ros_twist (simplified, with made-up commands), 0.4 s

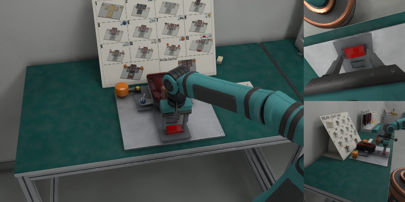R 423 183 55, 0 0 -100, 4 100 0, 72. Base. Camera -447 483 1035, 71 -17 -68, -23 -97 1

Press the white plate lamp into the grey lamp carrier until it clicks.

twist: {linear: {x: 0.086, y: -0.157, z: 0.088}, angular: {x: 0.00, y: 0.00, z: -0.10}}
gripper: {position: 0.081}
cmd_vel: {linear: {x: 0.000, y: 0.000}, angular: {z: 0.000}}
